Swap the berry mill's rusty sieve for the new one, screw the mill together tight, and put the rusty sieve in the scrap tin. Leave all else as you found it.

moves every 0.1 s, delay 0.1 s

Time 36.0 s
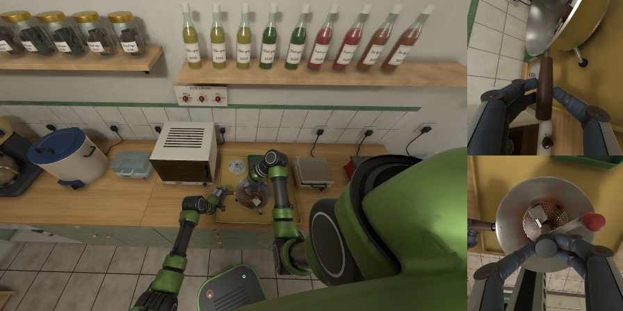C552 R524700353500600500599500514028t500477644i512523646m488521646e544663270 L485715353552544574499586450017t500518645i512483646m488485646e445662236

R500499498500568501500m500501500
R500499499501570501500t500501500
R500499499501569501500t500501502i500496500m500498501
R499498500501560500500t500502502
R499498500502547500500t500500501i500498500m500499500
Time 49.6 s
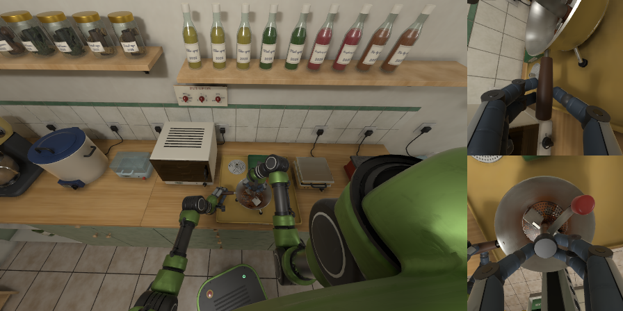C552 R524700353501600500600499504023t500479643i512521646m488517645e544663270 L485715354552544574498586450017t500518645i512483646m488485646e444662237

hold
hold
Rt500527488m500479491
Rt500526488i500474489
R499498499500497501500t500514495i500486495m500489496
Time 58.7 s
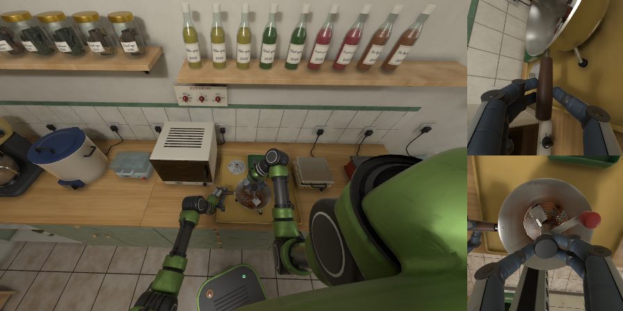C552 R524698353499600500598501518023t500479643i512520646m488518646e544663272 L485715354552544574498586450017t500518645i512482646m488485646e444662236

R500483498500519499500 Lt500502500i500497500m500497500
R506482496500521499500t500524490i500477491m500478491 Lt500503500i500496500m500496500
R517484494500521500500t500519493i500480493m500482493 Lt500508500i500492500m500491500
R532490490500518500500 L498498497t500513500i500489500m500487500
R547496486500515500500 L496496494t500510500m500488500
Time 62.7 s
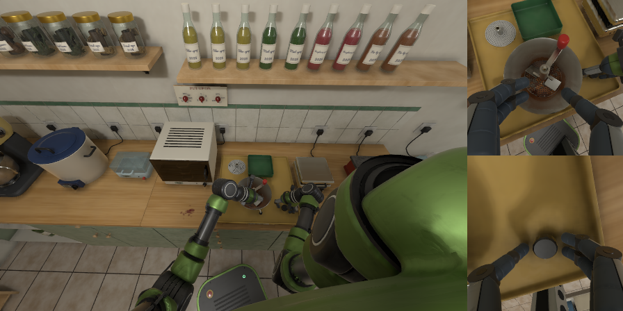C552 R568735341500600500595500469047t500468645i512531647m488532647e543663262 L519693343524585547589500455043t500530645i512470646m488470646e454659247

R500490499 L505519512t500494499i500505500m500504500
R499488499 L507526516t500487497i500511498m500510498
R499486499 L507529518t500501500i500500501m500500501
R499485499 L507528517t500502501i500499500m500499500
R500481499501499500500 L506524514m500497501
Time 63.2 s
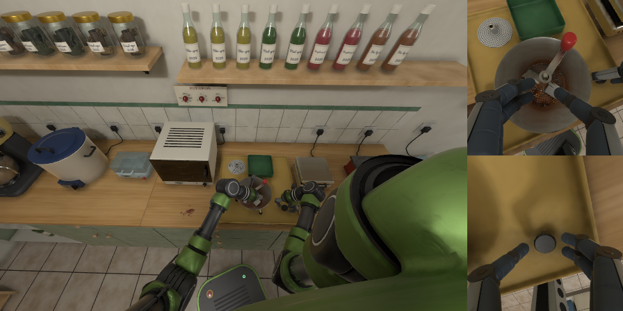C552 R568730341500600500595500469047t500468645i512531647m488532647e542663261 L522704350524585547589500455034t500525645i512475646m488474646e456657253

R499477498503498499500 L505519511t500497501i500504500m500504500
R499470498507497498500 L504514507m500504500
R499463497509495498500 L503509504t500495500m500504500
R499459497511494498500 L501505501t500495500i500505500m500504500
R500458497511494497500 Lt500495500i500505500m500504500
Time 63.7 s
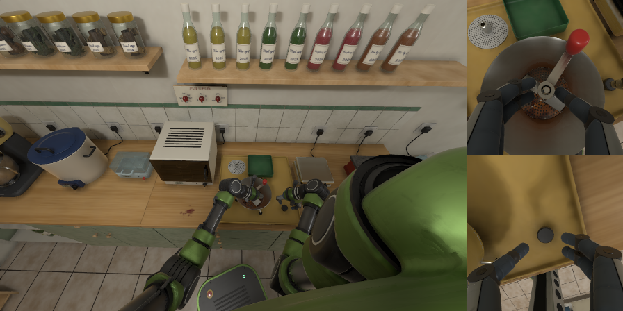C552 R568717341502600510597500475047t500468645i512531647m488532647e540663257 L524710353524585547589500455026t500522645i512479646m488478646e458655257

R500464497510495497500 Lt500495500i500505500m500504500
R499471498508496498500 Lt500495500i500505500m500504500
R499482498 Lt500495500i500505500m500504500
Lt500501500i500505500m500504500
R500497499 Lt500501500i500500499m500504501
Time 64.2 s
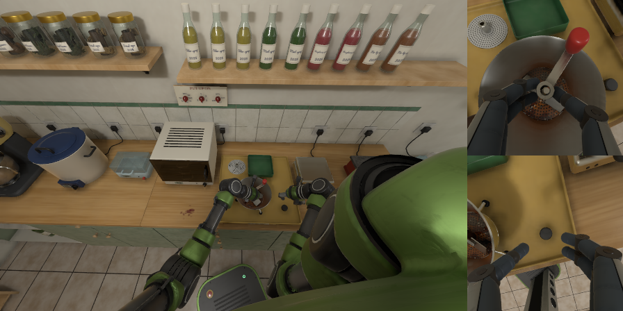C552 R568706341504598520598500480047t500468645i512531647m488532647e537662254 L524710354524585547589500455016t500517646i512485647m488484646e458655257

Li500499499m500504500
Lt500497499i500502499m500500499
Lt500490496i500508498m500505497
L500499499t500484493i500513496m500509496
Lt500487495i500510497m500508497
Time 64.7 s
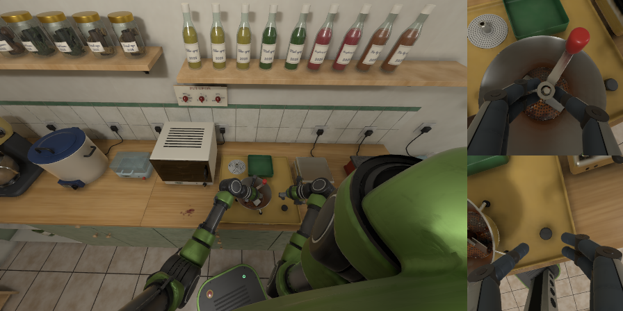C552 R568706341504598520598500480047t500468645i512531647m488532647e537662254 L524710354524585547589500455013t500516645i512486646m488486646e458655257

Lt500486495i500511496m500510497
hold
Li500512495
Lt500486494m500511496
Li500513495
R499498499501499500500 L499497499t500485494
R499495498502498500500 L499494499
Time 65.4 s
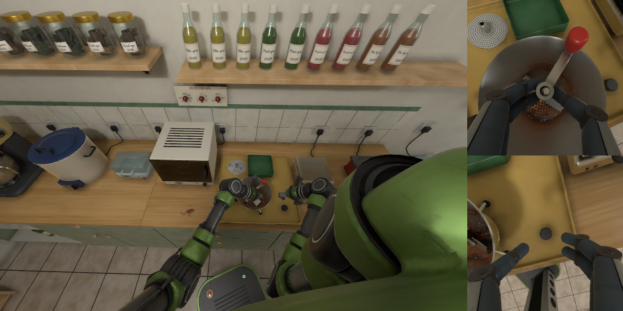C552 R568706341504598520598500480047t500468645i512531647m488532647e537662254 L524710354524585547589500455012t500515645i512487646m488486646e458655257

R498490498504497499500 L499488499t500485493m500512495
R497486498505495499500 L499479498t500484493i500514494
R496483498506493499500 L499470498t500483492m500513495
R496481498507492499500 L499462498t500482492i500515494m500514495
R496480497507492498500 L500457499i500515493
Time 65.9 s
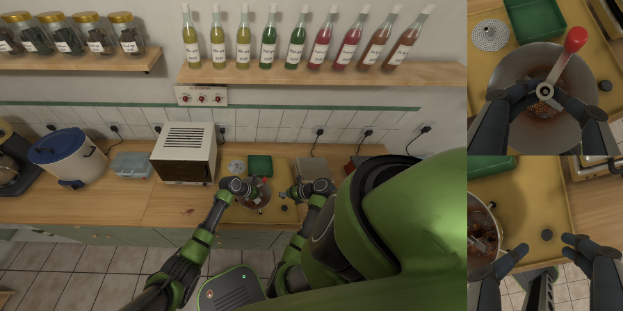C552 R567701341503596526599500486047t500468645i512531647m488532647e536662252 L524703354524585547589500455011t500515645i512487646m488486646e458655256

R495480498507492498500 L500452499
R492481498507492499500 L498452498
R485483499507492499500 L495454497
R474487501506492500500 L487461495
R459491503505492500500 L474471491
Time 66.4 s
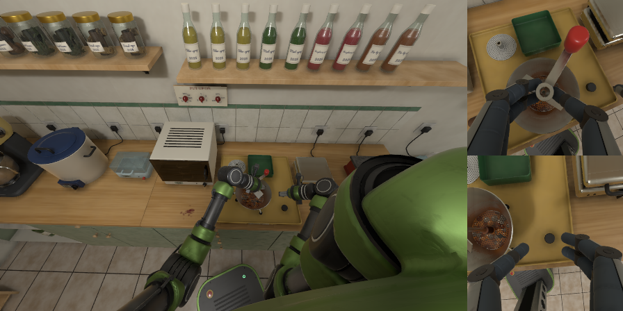C552 R564693341502593537600499498047t500468645i512531647m488532647e534661249 L523684353524585547589500455011t500515645i512487646m488486646e458654258

R448494504504492500500 L460482487
R441496504503492501500 L449491483
R438497504503491501500 L442496481
R439498504503491501500 L440499480
R444498504503492501500 L440499481
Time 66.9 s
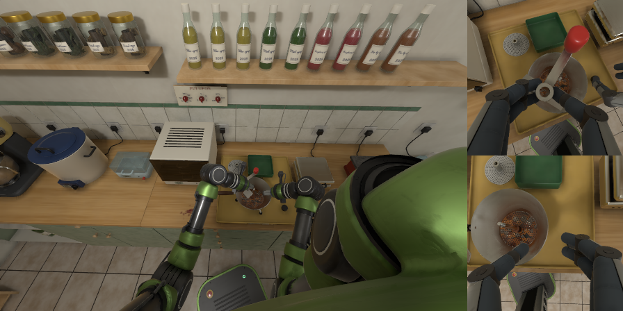C552 R541691344497591541599499510047t500468645i512531647m488532647e539660241 L505678348524585547589500455011t500515645i512487646m488486646e450659250

R454498503503494501500 L441500481
R467498502502496502500 L445500483
R481499501 L454499485
R492499500501498501500 L467499489
L482499493
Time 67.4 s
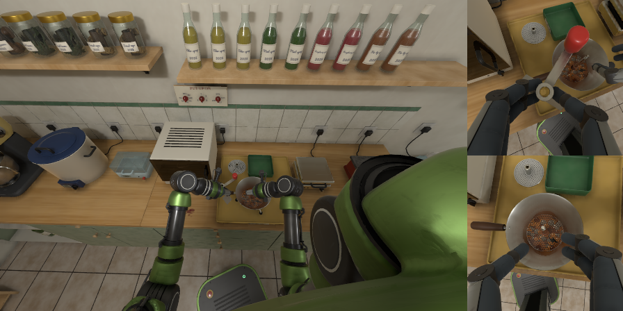C552 R526691345493590543599500517047t500468645i512531647m488532647e543660240 L482678341525585547589500455011t500515645i512487646m488486646e444661242

hold
R501500499500500500500
hold
R500499499 Li500516493
hold
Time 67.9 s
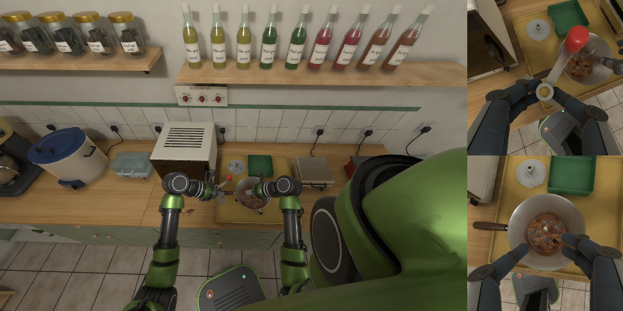C552 R525691345492590543598500518047t500468645i512531647m488532647e543660240 L479678340524585547589500455011t500515645i512487646m488486646e444661241

R499500499t500503500i500497500m500496500
R499507500i500498500m500497500
R499516503t500502500i500498500
R499528507t500503499i500497499m500497499
R499538510t500501500i500498500m500499500
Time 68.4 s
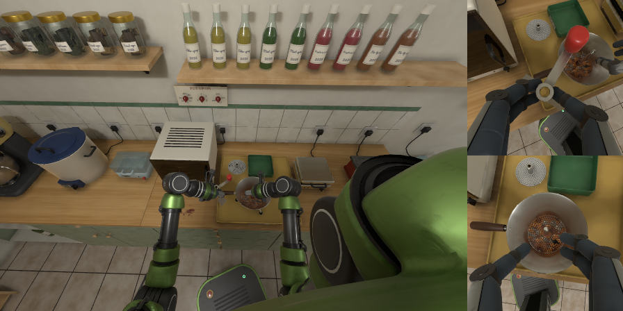C552 R525696347492590543598500518042t500470645i512529646m488529647e543660241 L479678340524585547589500455011t500515645i512487646m488486646e444661241

R498545511t500504499i500497499m500496499
R498547511t500500501i500500501m500501500
R498544510m500501500
R498539509t500500501i500499501m500499501
R499532507t500503500i500498500m500497500
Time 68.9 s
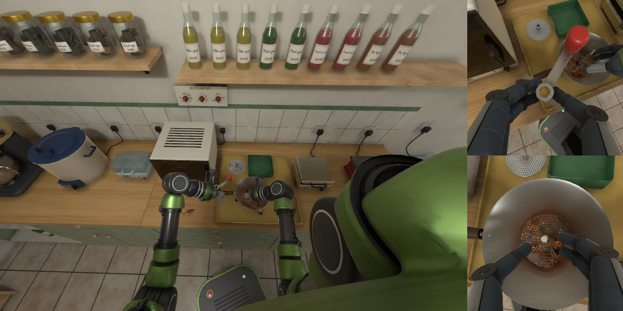C552 R524715352492590543598500518039t500472646i512528647m488528647e544661244 L479678340524585547589500455011t500515645i512488646m488486646e444661241

R499526504t500503500i500497500m500498500
R499518503t500505500i500494500m500494500
R499513501t500505500
R500507500t500505500i500494500m500495500
R500503499t500505500i500494500m500494500
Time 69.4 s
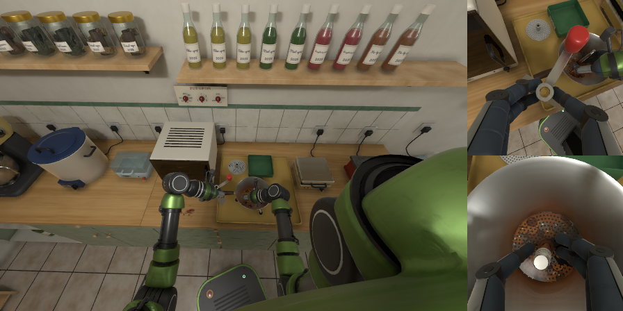C552 R524723353492590543598500518027t500478646i512522647m488522647e544662247 L479678340524585547589500455011t500515645i512487646m488486646e444661241

Rt500505500i500494500m500494500
Rt500505500i500494500
Rt500505500i500494500m500494500 Lt500483493i500517492
Rt500505500i500494500m500494500
Rt500501499i500498499m500499499
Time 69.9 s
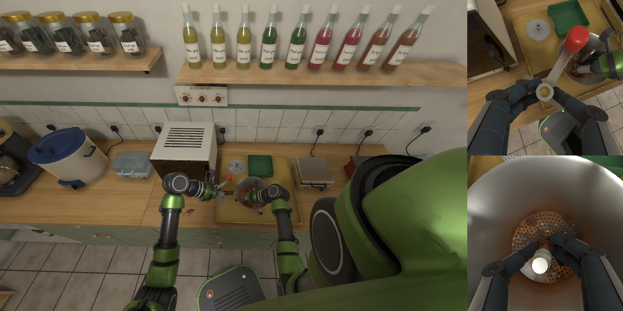C552 R524723353492590543598500518015t500483646i512515648m488515647e544662247 L479678340524585547589500455011t500515645i512488646m488486646e444661241

Rt500505498i500496498m500496498
Rt500509496i500493497m500494497
Rt500512495i500491496m500491497
Ri500492497
hold
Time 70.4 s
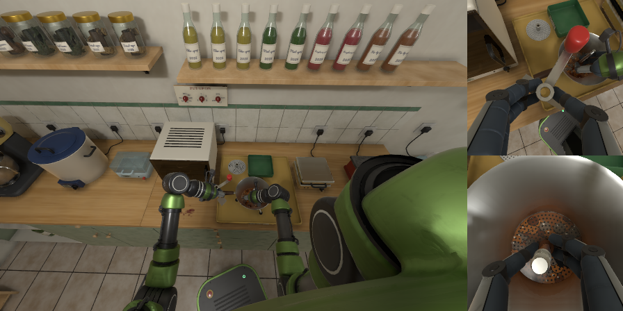C552 R524724353492590543598500518012t500485645i512513646m488515647e544662247 L479678340524585547589500455011t500515645i512488646m488486646e444661241

R500499499
Rm500491497
R500498499
R500494499
R500487499
R500478499
R500468499
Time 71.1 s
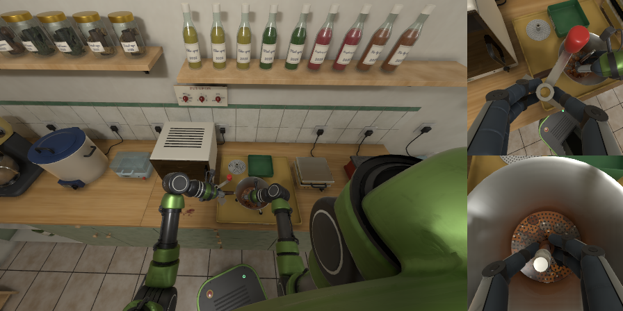C552 R524721353492590543598500518012t500485645i512513646m488515647e544661246 L479678340524585547589500455011t500515645i512488646m488486646e444661241

R500458498
R500453498
R500450498
R501452501500501500500
R503458507499502500500
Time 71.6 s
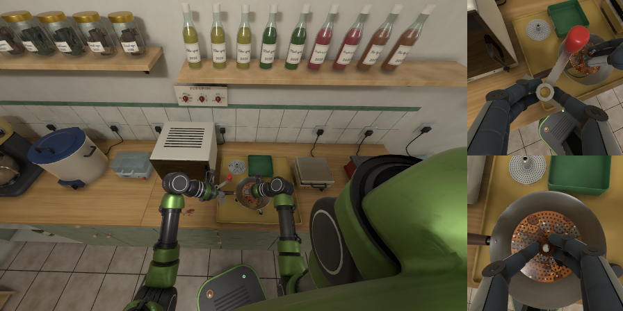C552 R524703353492590543598500518012t500485645i512513646m488515647e544661247 L479678340524585547589500455011t500515645i512488646m488486646e444661241

R507469519499503500500
R512484535498505500500
R518496549497507500500
R521505557496509500500
R522509560496509500500
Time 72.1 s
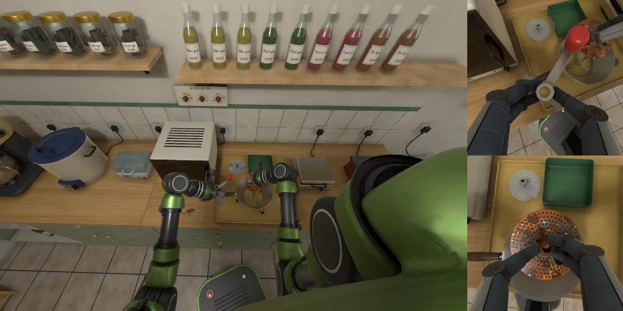C552 R528695366495591541599500511011t500486644i512513646m488515647e544663264 L479678340524585547589500455011t500515645i512488646m488486646e444661241

R522511559496509500500
R521513556497507500500
R519518552498505499500
R517523548499504499500
R516528544t500509497m500490496
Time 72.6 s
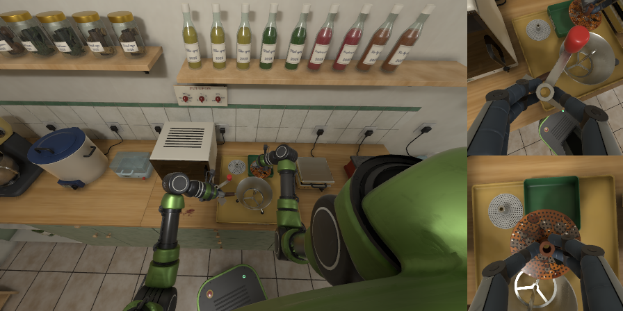C552 R537701390499593536600501501011t500486644i512513646m488515647e547660287 L479678340524585547589500455011t500515645i512488646m488486646e444661240

R515531541
R515533540
R513530536
R511524530
R508516521 L499499498
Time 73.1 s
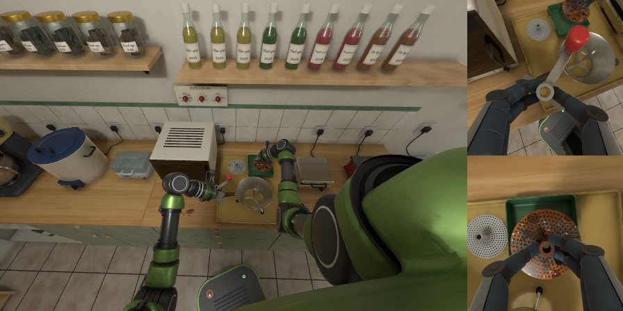C552 R544715408500594535600500499011t500485645i512513646m488515647e550654304 L479678340524585547589500455011t500515645i512488646m488486646e444661240

R504508510
hold
hold
hold
Lt500484493i500518491
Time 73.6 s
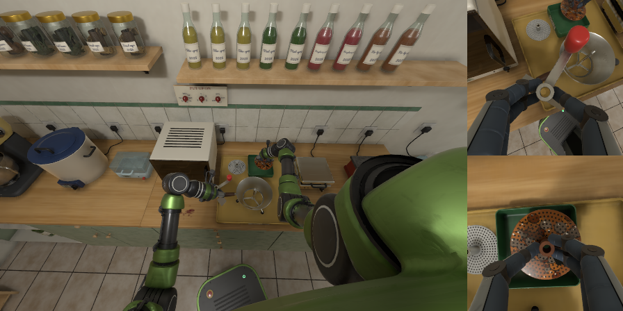C552 R545719412500593536600500499011t500485645i512513646m488515647e551652308 L479678340524585547589500455011t500515645i512488646m488486646e444661240

hold
hold
R499499499
R499499499
hold
R499498499
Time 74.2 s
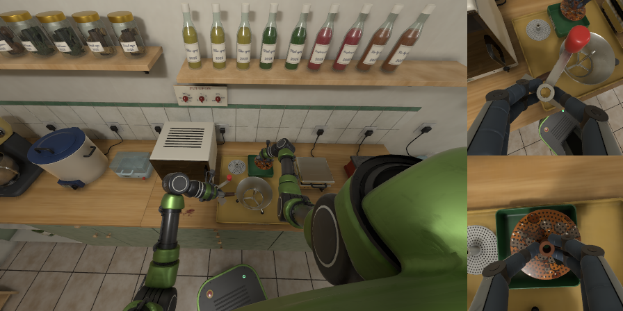C552 R545719413500593536600500499011t500485645i512513646m488515647e551652308 L479678340524585547589500455011t500515645i512488645m488487646e444661240

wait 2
R495500498499500499500
R490503498497500498500
R487508497496500496500
R486512497495500496500
R489517497
